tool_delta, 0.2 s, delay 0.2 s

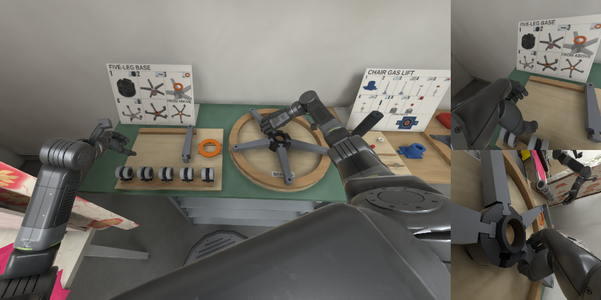R 220 596 555, -27 88 38, -84 -3 -54, 28, tips 14 26 124, 21 69 125, 4 69 125, -12 68 121, -28 66 110. L -363 481 359, 34 89 30, 64 1 -77, 60, tips 15 -9 124, 21 -85 126, 4 -84 125, -12 -85 122, -28 -87 109. Base. Head -20 54. Camera 649, 0 81 58, 100 0 0

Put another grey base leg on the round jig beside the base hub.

R504501507500500500485t505541481i499476492m500488496r501492497l500500500 L500500500500500500501t500500500i500499500m500500500r500500500 B500500500
